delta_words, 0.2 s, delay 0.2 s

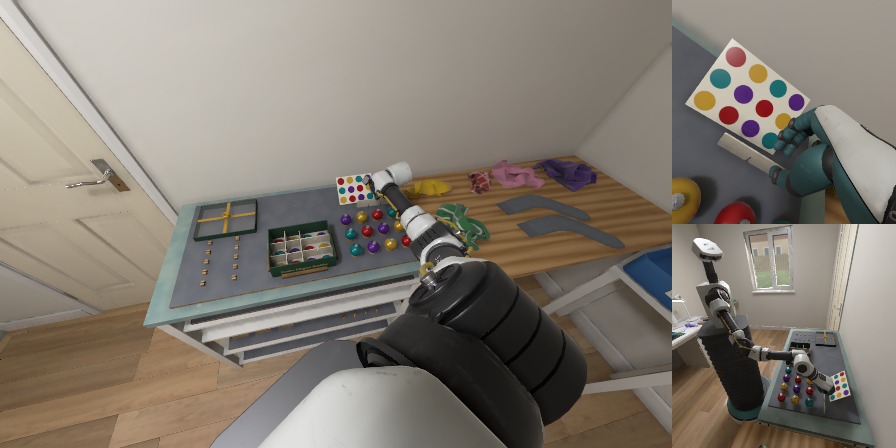R 165 639 718, -2 100 8, -18 -8 98, 18, tips 15 30 124, 24 63 125, 6 64 125, -10 41 65, -22 39 59. Base. Head -42 49. Camera 717, 0 75 66, 100 0 0

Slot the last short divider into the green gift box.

R right 1 down 3 away 2 tipaway 0 close 1t500500500m500500500r500500500l500500500 B500500500
